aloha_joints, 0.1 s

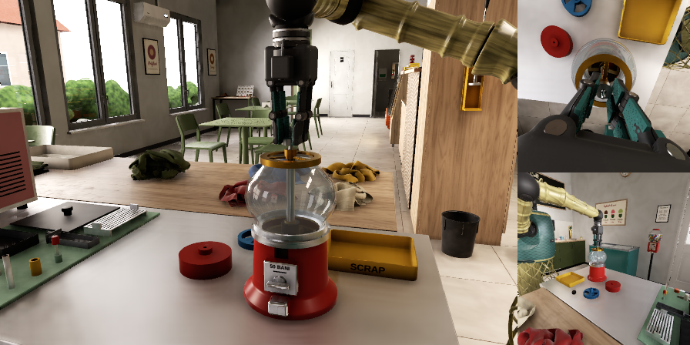R joints 118 40 67 107 -71 -81 -171, 710 -136 322, 0 0 -100, -79 62 -1, 23. Torso joints 683. Base. Camera 903 513 415, -19 -95 -24, -98 20 -2
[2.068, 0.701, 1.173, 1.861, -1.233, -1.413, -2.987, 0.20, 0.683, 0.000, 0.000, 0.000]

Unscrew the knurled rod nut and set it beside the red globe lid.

[2.075, 0.701, 1.174, 1.858, -1.226, -1.419, -2.989, 0.11, 0.683, 0.000, 0.000, 0.000]
